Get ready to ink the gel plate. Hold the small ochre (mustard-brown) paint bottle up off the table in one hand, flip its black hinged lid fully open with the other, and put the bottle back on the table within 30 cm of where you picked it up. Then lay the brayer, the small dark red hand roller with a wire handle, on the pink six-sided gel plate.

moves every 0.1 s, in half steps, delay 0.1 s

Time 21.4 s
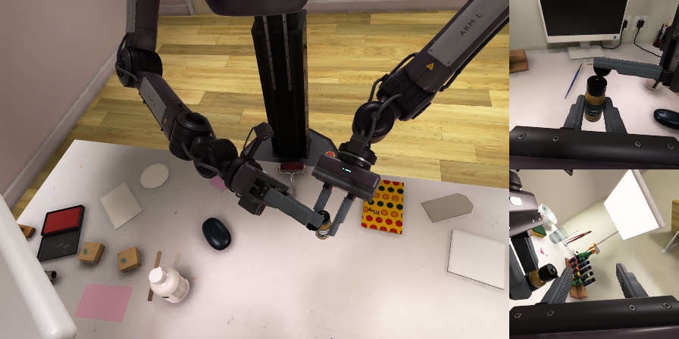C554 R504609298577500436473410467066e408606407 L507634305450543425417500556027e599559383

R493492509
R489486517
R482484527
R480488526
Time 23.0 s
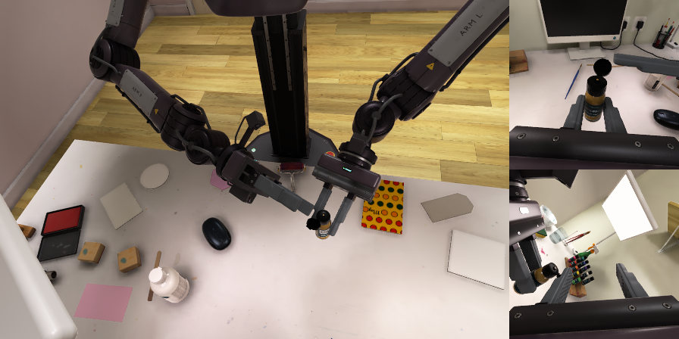C554 R501607303576501436473409467066e396597404 L507634305449542425417500556027e599560383

R457500563508510505500 L492570473
R460518571519524510500 L492588473
R472532568527536514500 L494592479
R483540561533544517500 L497586488e448548472
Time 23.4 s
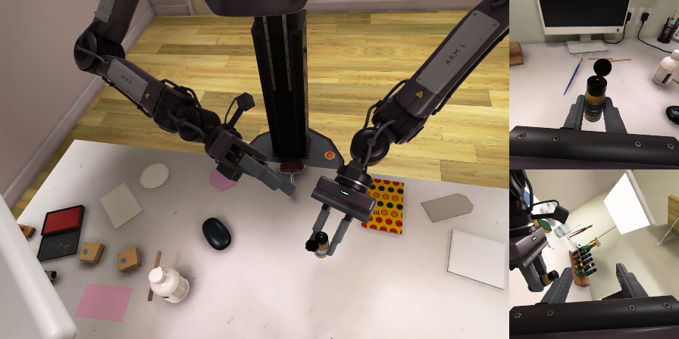C554 R493607314570508429473411463066e386596413 L506648299449542425417500556027e591567377

R489544555537546513500 L500574494
R492548552537546509500 L500560496
R492550548538546507500e545530494 L500546500
R494550548540546505500e554526480 L498532502
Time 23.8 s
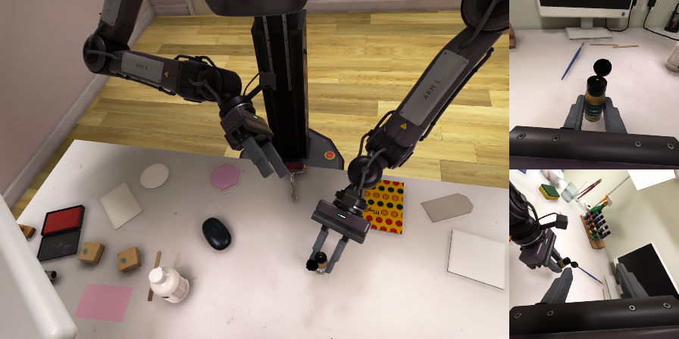C554 R490617326542535416467420450066e388602418 L506665296449542425417500556027e582577373

R496550550540546501500e558520473 L498516502
R500550550540546497500e559514469 L500504502
R502550548541548493500e560514473
R502550546539548491500e564520483
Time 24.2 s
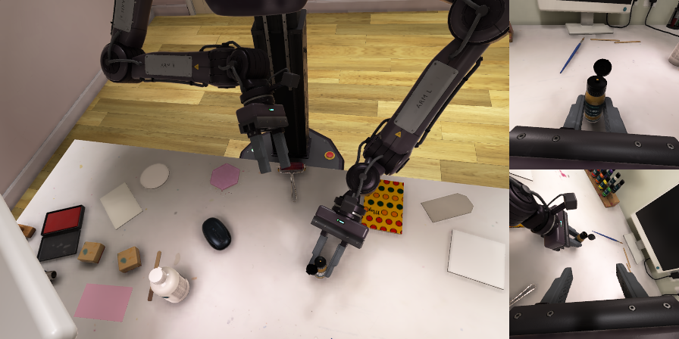C554 R489628337514560421449436442066e399606413 L505669296449542425417500556027e580580372

R504552548537546487500 L500504504
R506552549536546483500 L500504504500502498500
R508552547534546481500
R510552547532546479500
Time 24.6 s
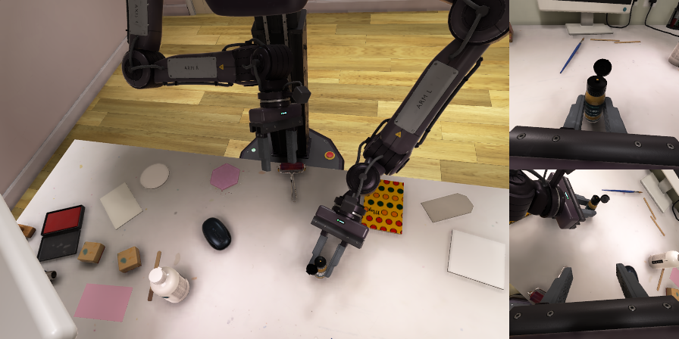C554 R490640347496580440424458450066e411611412 L505669296449542425417500556027e580580372

R510552545530544476500
R511550543526542474500
R511546537522540474500
R512542531518536475500
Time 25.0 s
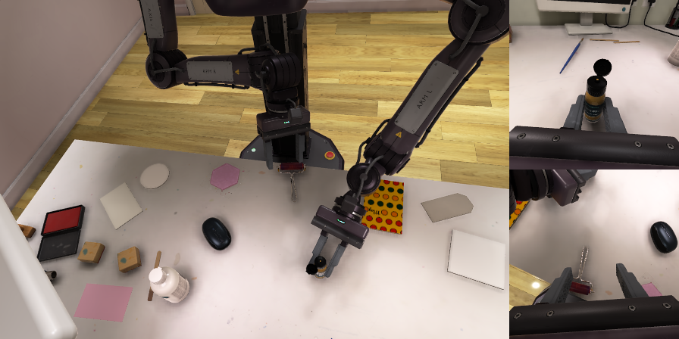C554 R492651357495592462405483472066e421618420 L505669296449541425418500557027e580580372

R510540525512526481500
R507540519505514488500
R503530510502508494500
hold
